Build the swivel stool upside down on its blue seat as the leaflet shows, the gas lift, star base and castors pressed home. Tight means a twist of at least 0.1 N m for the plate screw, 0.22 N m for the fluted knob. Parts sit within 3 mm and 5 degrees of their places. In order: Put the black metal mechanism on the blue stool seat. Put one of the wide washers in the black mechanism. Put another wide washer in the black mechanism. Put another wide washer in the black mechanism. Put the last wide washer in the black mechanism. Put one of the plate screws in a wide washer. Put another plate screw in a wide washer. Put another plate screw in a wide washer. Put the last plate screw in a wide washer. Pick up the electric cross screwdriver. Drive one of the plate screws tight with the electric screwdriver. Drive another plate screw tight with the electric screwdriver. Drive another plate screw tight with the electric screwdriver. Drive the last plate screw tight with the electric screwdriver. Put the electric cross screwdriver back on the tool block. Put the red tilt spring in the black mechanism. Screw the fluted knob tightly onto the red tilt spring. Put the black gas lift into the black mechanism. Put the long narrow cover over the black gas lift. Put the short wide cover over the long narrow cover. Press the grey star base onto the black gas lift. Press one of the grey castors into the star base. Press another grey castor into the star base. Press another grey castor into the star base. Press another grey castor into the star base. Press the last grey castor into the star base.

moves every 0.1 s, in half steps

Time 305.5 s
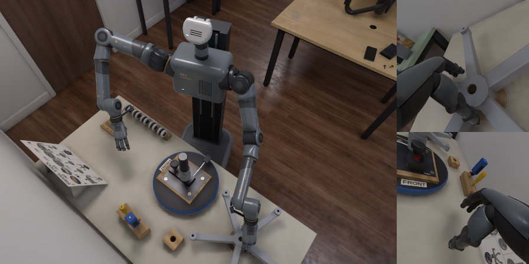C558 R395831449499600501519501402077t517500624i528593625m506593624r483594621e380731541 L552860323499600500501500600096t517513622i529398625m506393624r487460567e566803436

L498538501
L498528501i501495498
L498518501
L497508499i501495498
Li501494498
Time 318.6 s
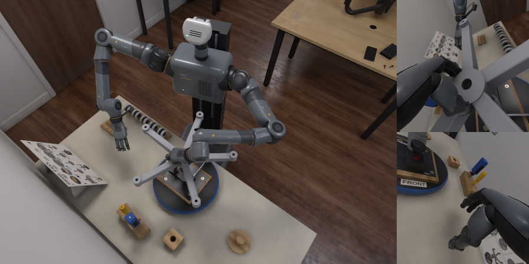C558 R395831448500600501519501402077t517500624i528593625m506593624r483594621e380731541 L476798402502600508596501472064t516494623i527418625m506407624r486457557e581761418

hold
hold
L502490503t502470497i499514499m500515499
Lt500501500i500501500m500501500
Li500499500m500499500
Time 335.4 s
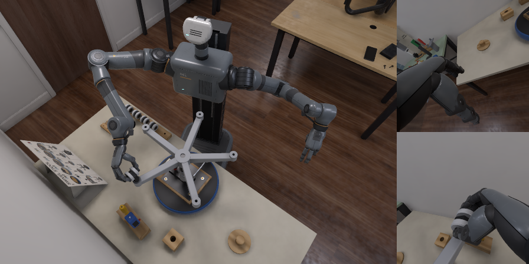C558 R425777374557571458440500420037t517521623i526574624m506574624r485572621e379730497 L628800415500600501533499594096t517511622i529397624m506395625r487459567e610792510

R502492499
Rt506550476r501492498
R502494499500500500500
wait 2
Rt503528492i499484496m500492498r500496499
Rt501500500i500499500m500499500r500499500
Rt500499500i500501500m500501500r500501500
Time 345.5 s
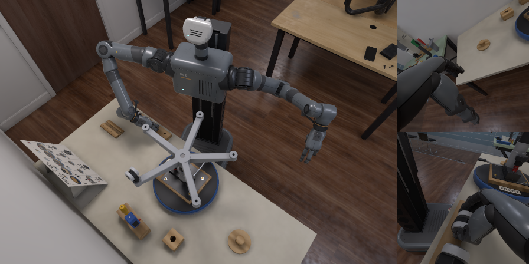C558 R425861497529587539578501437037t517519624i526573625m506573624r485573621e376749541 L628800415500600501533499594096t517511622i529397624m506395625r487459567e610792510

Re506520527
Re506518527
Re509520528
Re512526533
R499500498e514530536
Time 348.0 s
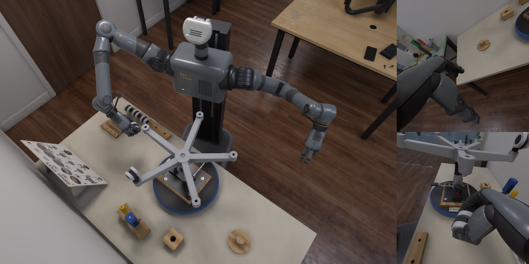C558 R410812459540588524549502413037t517519624i526573625m506573624r485573621e384719538 L628800415500600501533499594096t517511622i529397624m506395625r487459567e610792510

R512430417498522501500
R522430421498522501500
R530434422498522501500
R537436422498524501500
R543436424497524499500 L500500500
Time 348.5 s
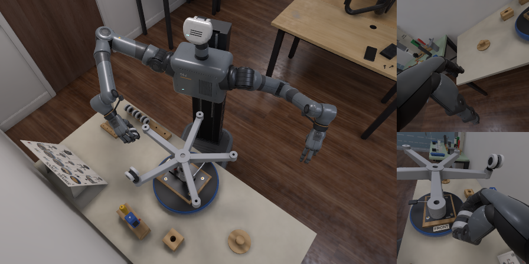C558 R416793436543589516530502405037t517519624i526573625m506573624r485573621e378732538 L628800415500600501533499594096t517511622i529397624m506395625r487459567e610792510

R553438424497524499500
R565444428500524500500
R572446431500524500500 L503502501
R577448435498526501500
R578454441498526501500
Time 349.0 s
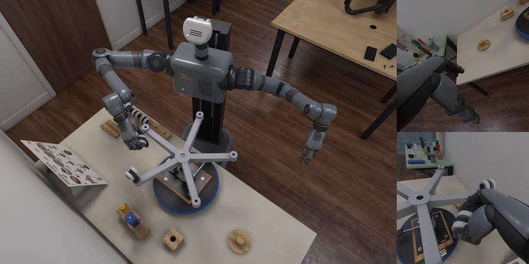C558 R433778416544590505507502400037t517519624i526573625m506573624r485573621e373749520 L628800415500600501533499594096t517511622i529397624m506395625r487459567e610792510

R579458442498526501500
R582460439500526500500
R579464435500526500500 L501500497
R578470434498528501500
R578472429498528501500
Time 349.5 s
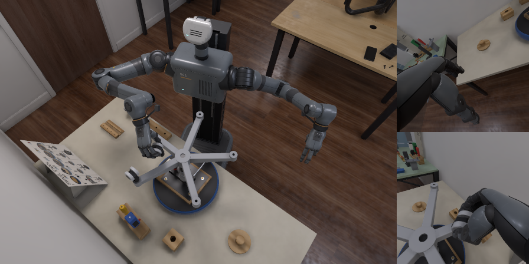C558 R454767398543590494482502402037t517519624i526573625m506573624r485573621e380754489 L628800415500600501533499594096t517511622i529397624m506395625r487459567e610792510

R574476424500526500500
R569482420500524500500
R567488417501524502500
R566496415501524502500
R566502415500526500500e588478427
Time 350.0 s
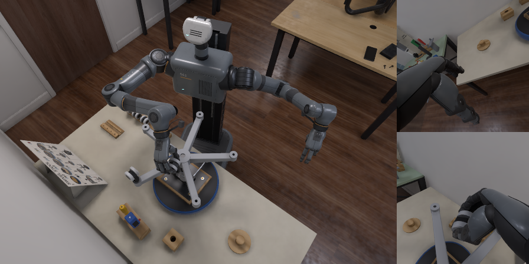C558 R471762377539591486462502407037t517519624i526573625m506573624r485573621e400750462 L628800415500600501533499594096t517511622i529397624m506395625r487459567e610792510

R565508414498526501500e592478436
R563514415498526501500e601482445
R561516419500524500500e604484455
R555518427500522500500e602482466
R534522453500514500500e569494481
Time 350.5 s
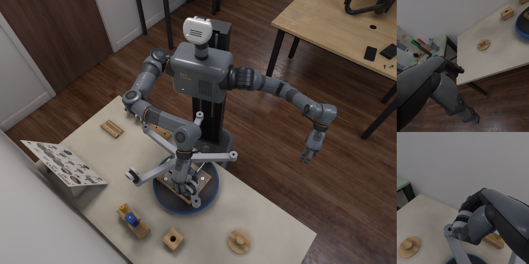C558 R490765352533591476440501420037t517519624i526573625m506573624r485573621e428744448 L628800415500600501533499594096t517511622i529397624m506395625r487459567e610792510

R513526480500506500500
R497518495 L497498502
R493508500
hold
hold
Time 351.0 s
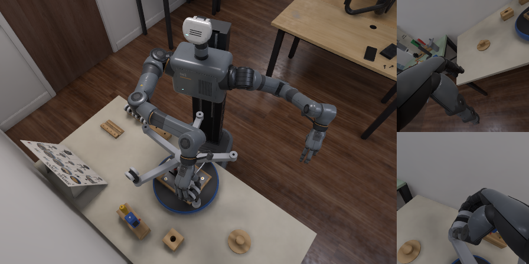C558 R492769349533591476438501421037t517519624i526573625m506573624r485573621e431745447 L628800415500600501533499594096t517511622i529397624m506395625r487459567e610792510

hold
R500498500 L501500502
R499500498t508551476r500493499
R499504498499498498500
R499506498
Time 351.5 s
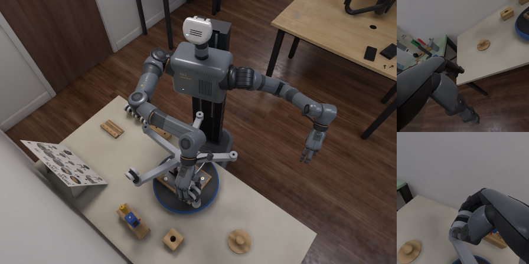C558 R492769349533591475439501421037t518519624i526573625m506573624r485573621e431746447 L628800415500600501533499594096t517511622i529397624m506395625r487459567e610792510

R499506498499496498500
hold
R498502501
hold
R497500499 L499500498
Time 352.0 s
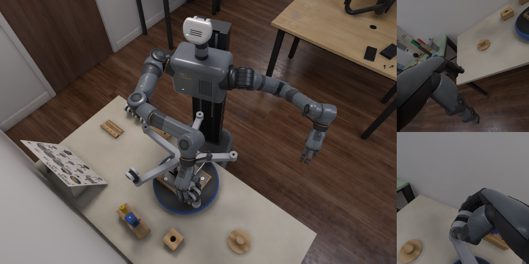C558 R492770349534591476440501420037t519519624i526573625m506573624r485572621e430746447 L628800415500600501533499594096t517511622i529397624m506395625r487459567e610792510

hold
R497498502
R495498503501498502500 L498498501
R497500502501496502500t505551476r500493498
R498500501
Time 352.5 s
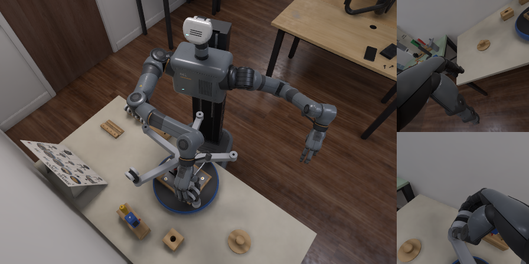C558 R491770349534591477441501419037t518519624i526573625m506573624r485572621e430746447 L628800415500600501533499594096t517511622i529397624m506395625r487459567e610792510

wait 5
R501498502
hold
hold
hold
R500500500499502498500
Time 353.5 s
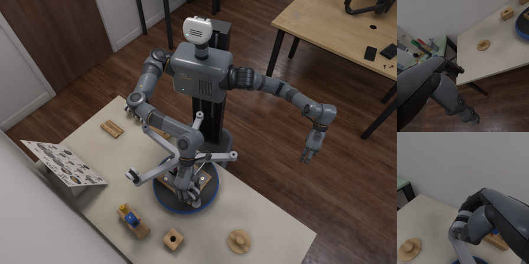C558 R491770349534591477441501419037t517519624i526573625m506573624r485573621e429746447 L628800415500600501533499594096t517511622i529397624m506395625r487459567e610792510

R502504499
R500508500
R500512500
R500518500
R500522500
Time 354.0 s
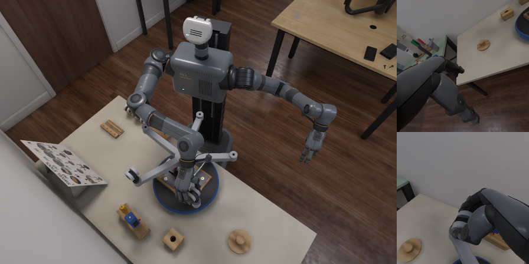C558 R492774349534591476441501419037t517519624i526573625m506573624r485573621e429748447 L628800415500600501533499594096t517511622i529397624m506395625r487459567e610792510

R498520501
R498516501
R498510501
hold
R500506500
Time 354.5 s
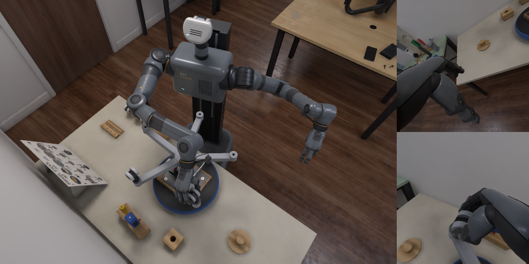C558 R491776349535591476441501419037t518519624i526573625m506573624r485573621e429750447 L628800415500600501533499594096t517511622i529397624m506395625r487459567e610792510

hold
L500500500
R500512500
R500516500
R500522500
R500528500
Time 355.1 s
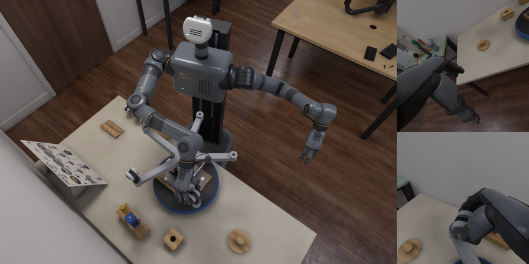C558 R491777349535590475441501419037t518520624i526573625m506573624r485573621e429750447 L628800416500600501533499594096t517511622i529397624m506395625r487459567e610792510

R500532500
R499538498
R501542497 L501502497
R501546497
L498502494
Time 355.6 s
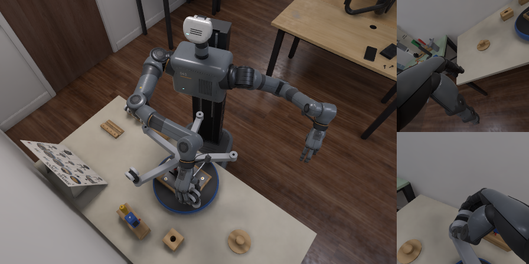C558 R491777349535590474441499419037t519520624i526574625m506573624r485572621e428751448 L628800416500600501533499594096t517511622i529397624m506395625r487459567e610792510

hold
R501534497
R501522497 L500500493
R501510497
R500502500e502492499
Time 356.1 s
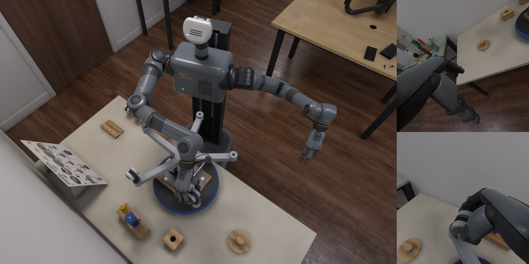C558 R491777349535591476441501419037t519520624i526573625m506573624r485572621e429751447 L628800415500600501533499594096t517511622i529397624m506395625r487459567e610792510

R500496500e500488500
R500490500
hold
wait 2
Rt502528492i499484496m500491498r500496499
Rt501500500i500499500m500499500r500499500
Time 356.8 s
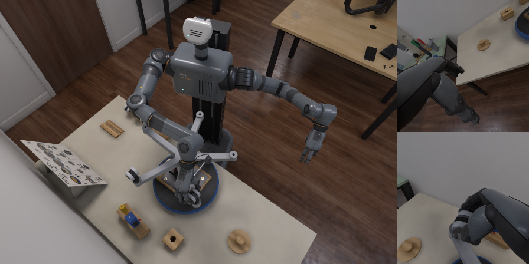C558 R491776349534591476440502420038t518519624i526573625m506573625r485573621e429749447 L628800415500600501533499594096t517511622i529397624m506395625r487459567e610792510

R501492502t500499500i500501500m500501500r500501500
Rt500499500i500502500m500502500r500502500 L501500504
Ri500502500m500502500r500503500
Rt500499500i500502500m500503500r500503500 L501500502
Rt500493500i501508500m500509500r499508500
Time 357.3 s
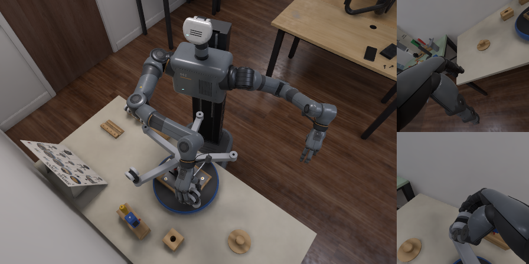C558 R492775349534591476441501419045t518516624i526577625m506577625r485576621e429749447 L628800415500600501533499594096t517511622i529397624m506395625r487459567e610792510

Rt500494500i501510500m500509500
Rt500496500i501506500m500505500r500504500
Rt499500500i500499500m500499500
R497500499i500496500m500497500r500499500 L499500498
hold
Rt500501500
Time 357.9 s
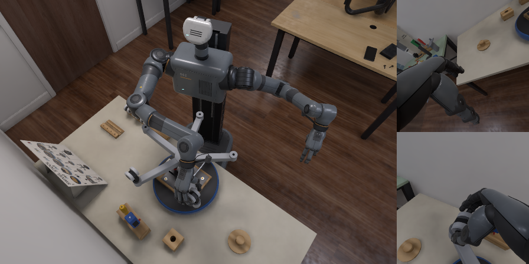C558 R491775349534591476441501419054t517512624i527582625m506582625r484582621e429749447 L628800415500600501533499594096t517511622i529397624m506395625r487459567e610792510

hold
hold
R500488500
R500476500
R501460502
R501448502
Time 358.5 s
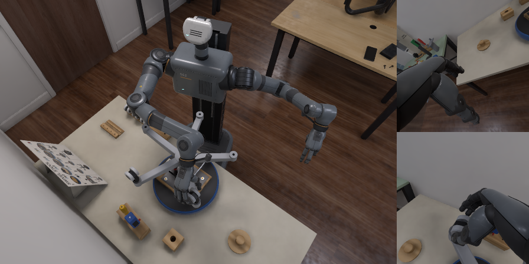C558 R492770349535591476441501419053t517512624i527581625m506581625r484581621e430747447 L628800415500600501533499594096t517511622i529397624m506395625r487459567e610792510

R500440500
R500438500
R500450500
R500466500
R501486502
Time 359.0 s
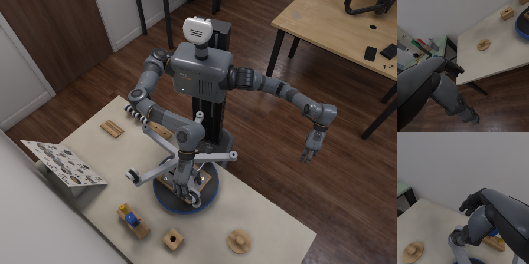C558 R492756349535591476441501419053t517512624i527581625m506581625r484581621e433740447 L628800415500600501533499594096t517511622i529397624m506395625r487459567e610792510

R500496500
hold
hold
B499500501
B494500504
B483500510
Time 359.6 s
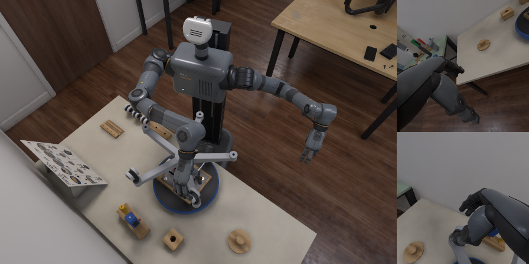C558 R492756349535591476441501419053t517512624i527581625m506581625r484581621e433740448 L629800416500600501533499594096t517511622i529397624m506395625r487459567e610792511

B470499517
B459499523
L505498511 B450499527
R503494508 L503498508 B443498530
B439498534
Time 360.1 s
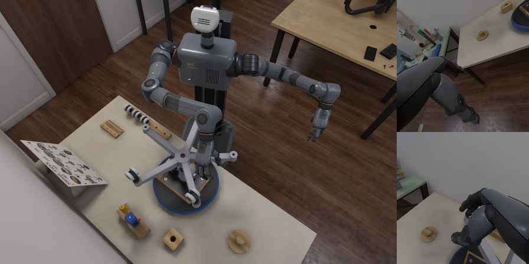C558 R515756372537591480449501414053t517512624i527581625m506581625r484581621e447740464 L645800451500600501524499597096t517511622i529397624m506395625r487459567e617792543

B437498534
B437498532
R498500501 B441498531
B447499528
L497500495 B455499524
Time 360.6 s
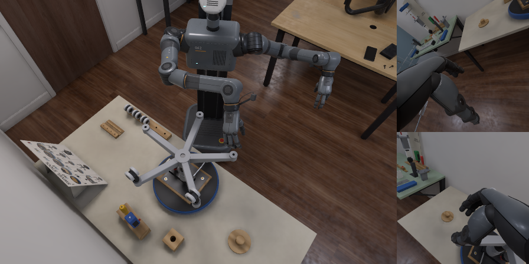C558 R543755407539591484460501408053t517512624i527581625m506581625r484581621e464740489 L662800502500600501512499599096t517511622i529397624m506395625r487459567e622792589

B465499519
B477499513
L498500494 B489500505
R496504491
hold
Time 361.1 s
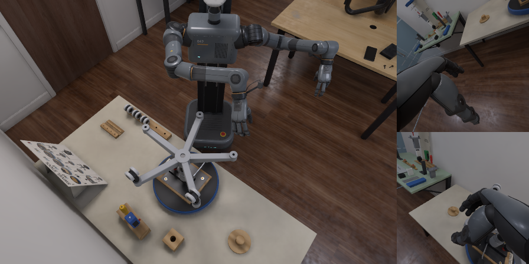C558 R551756419539591485464501407053t517512624i527581625m506581625r484581621e468740498 L665800518500600501508499600096t517511622i529397624m506395625r487459567e623792605

hold
hold
R502496506 L501500504
hold
hold
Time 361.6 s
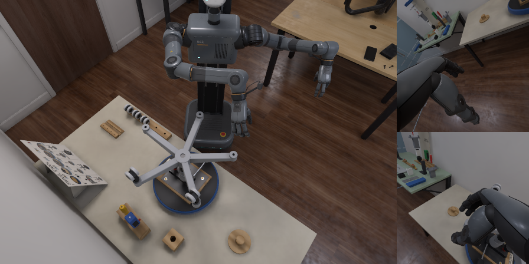C558 R551756419540591486464501407053t517512624i527581625m506581625r484581621e468740498 L665800518500600501508499600096t517511622i529397624m506395625r487459567e623792604

hold
hold
R485498510500496500500
R468500521500494500500
R442502532499488498500
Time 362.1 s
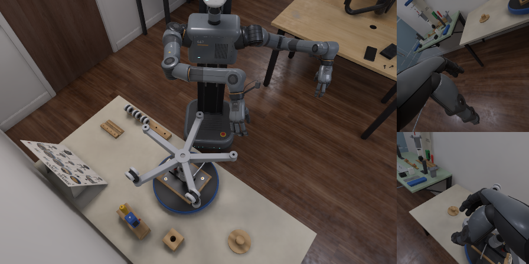C558 R549756420540591486466501406053t517512624i527581625m506581625r484581621e463741497 L666800518500600501507499600096t517511622i529397624m506395625r487459567e623792605

R421502543499482498500
R409504551500482500500e386528516
R408506556502482499500e390526525
R409508555502480499500e393524535
R409512555500480500500
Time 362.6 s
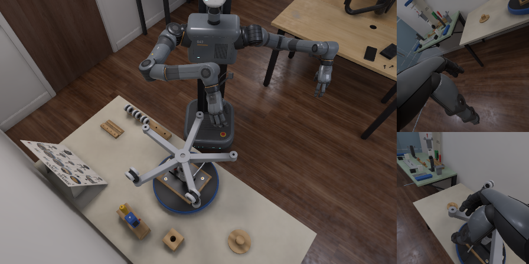C558 R525757435543590493482501402053t517512624i527581625m506581625r484581621e434749503 L665800518500600501508499600096t517511622i529397624m506395625r487459567e623792604

R408516554501480502500
R408518554503480501500
R410520553502480499500
R409524551502480499500
R409528551502480499500e420504589
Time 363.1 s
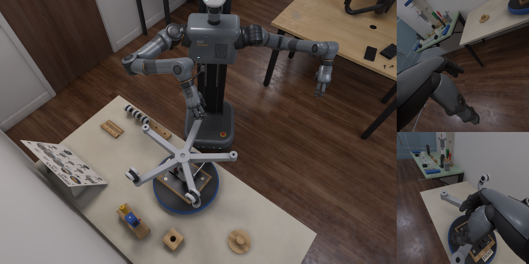C558 R500762450544590501500501400053t517512624i527581625m506581625r484581621e409756521 L665800518500600501508499600096t517511622i529397624m506395625r487459567e623792604

R408530549500480500500
R409530548500480500500
R411532547503480501500
R412540544503480501500
R413542543502480499500
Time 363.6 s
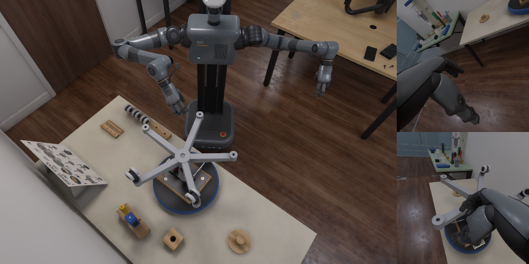C558 R476772464544589509519501402053t517512624i527581625m506581625r484581621e393753550 L665800518500600501508499600096t517511622i529397624m506395625r487459567e623792604

R415544542502482499500
R419546541500482500500
R428550543500482500500e494488571
R431552544501482502500e494550559
R428556543503482501500
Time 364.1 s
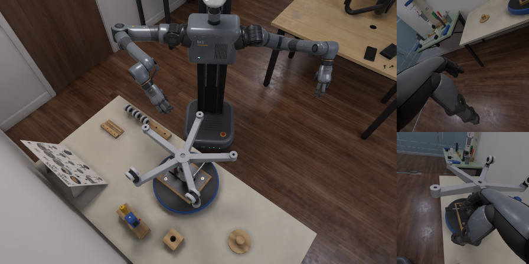C558 R455784476542589516535500406053t517512624i527581625m506581625r484581621e389750573 L665800518500600501508499600096t517511622i529397624m506395625r487459567e623792604

R426562547502482499500
R429568549502482499500
R432570550503480501500
R436572545501480502500
R438576544503480501500
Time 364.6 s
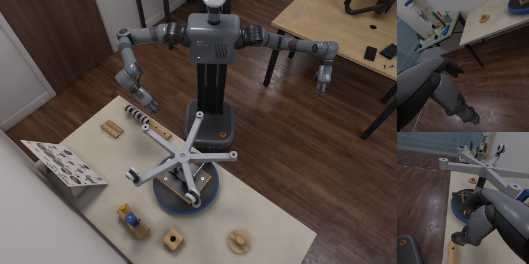C558 R436802490540589524551500414053t517512624i527581625m506581625r484581621e392767586 L665800518500600501508499600096t517511622i529397624m506395625r487459567e623792604

R438580541503480501500e510528522
R440580540501480502500e508520516
R443582538501482502500e507520507
R447586535503482501500e507524500
R452590529502480499500e506526491
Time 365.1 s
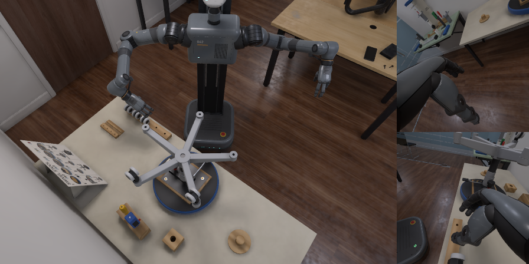C558 R420824501535588532566501425053t517512624i527581625m506581625r484581621e394774590 L665800518500600501508499600096t517511622i529397624m506395625r487459567e623792604

R459592525500480500500
R464592522501480502500
R469592518501482502500
R479576512500488500500
R490552507500494500500
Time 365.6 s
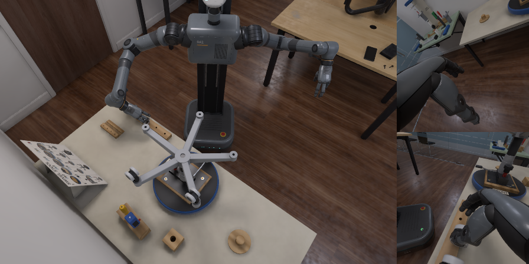C558 R411848508531587538577500437053t517512624i527581625m506581625r484581621e397783584 L665800518500600501508499600096t517511622i529397624m506395625r487459567e623792604

R497526502
R498508501
R500500500
hold
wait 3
R499500498
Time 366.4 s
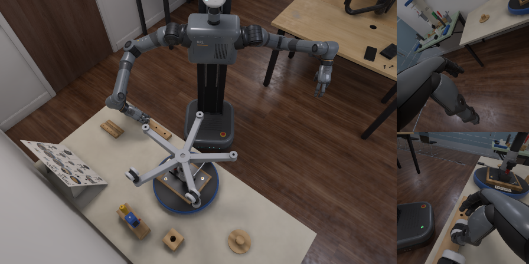C558 R411852508530587538578500437053t517512624i527581625m506581625r484581621e397785583 L665800518500600501508499600096t517511622i529397624m506395625r487459567e623792604

hold
hold
R501510502501498502500
R502522503
R502534503503498501500
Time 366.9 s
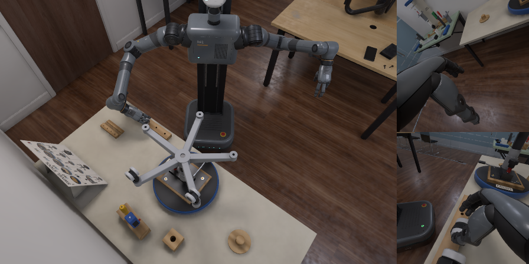C558 R411854508529587539578501438053t517512624i527581625m506581625r484581621e398786582 L665800518500600501508499600096t517511622i529397624m506395625r487459567e623792604

R501542502
R500536500
R500524500
R500510500
R500502500
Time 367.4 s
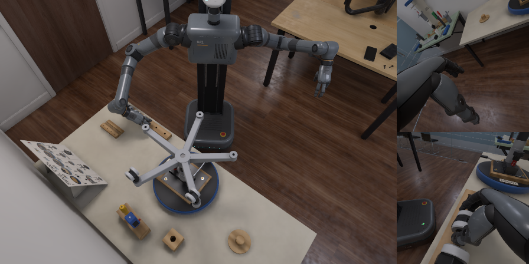C558 R411862509529587540579502438053t517512624i527581625m506581625r484581621e399789580 L665800518500600501508499600096t517511622i529397624m506395625r487459567e623792604

hold
hold
Rt500504500i500495500m500495500r500495500
hold
Rt500504500i500495500m500495500r500495500
Rt500504500i499494500m500495500r500495500
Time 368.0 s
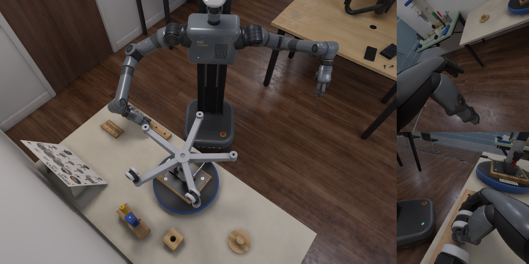C558 R411862509529587540579502438044t517516624i526577625m506577625r485577621e399789580 L665800518500600501508499600096t517511622i529397624m506395625r487459567e623792604

Rt500504500i499494500m500495500r500495500
Rt500499500i500497500m500494500r500495500
Rt501510498i500494499m500498499r500499500
Rt503531492i499484496m500493498r500496499
Rt505549481i498474491m500488495r500494499
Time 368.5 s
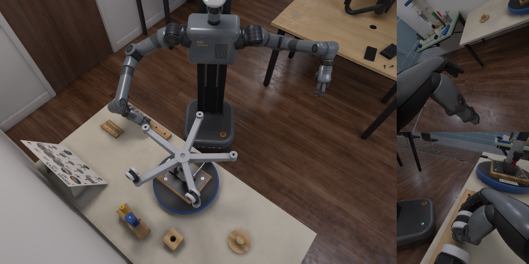C558 R411862508529587540579502438039t517517624i526573625m506573625r485573621e399789580 L665800518500600501508499600096t517511622i529397624m506395625r487459567e623792604

Rt506551477i498471489m500485494r501492498
Rt506552476i497468488m500483494
hold
Rm500483494
hold
hold
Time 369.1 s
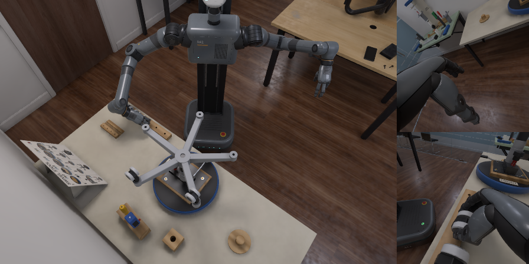C558 R411862509529587540579502438037t516519624i526572625m506573624r485573621e399789580 L665800518500600501508499600096t517511622i529397624m506395625r487459567e623792604

R500484500
R500464500
R502440499498506501500
R504420499500510500500e482458531
R506402498500516500500e482450534
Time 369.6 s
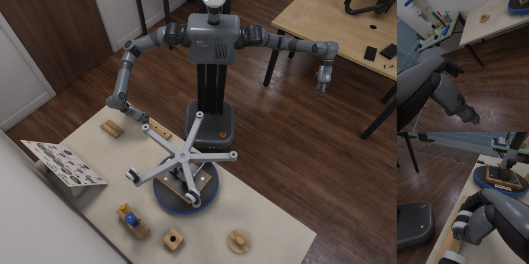C558 R411852508530588538577502436037t516519624i526572625m506573624r485573621e397783585 L665800518500600501508499600096t517511622i529397624m506395625r487459567e623792604

R508396494500520500500e487452538
R515396490499520498500e489456531
R521398484499520498500
R531404475500520500500
R544412466500520500500
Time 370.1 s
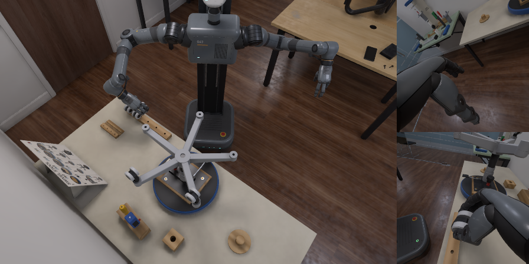C558 R416822504536588531563502422037t516519624i526572625m506573624r485573621e394772593 L665800518500600501508499600096t517511622i529397624m506395625r487459567e623792604

R554422459500520500500
R560428453500520500500e490474485
R564436448497520499500e488468472
R570442446497520499500
R572444445500520500500t508551476
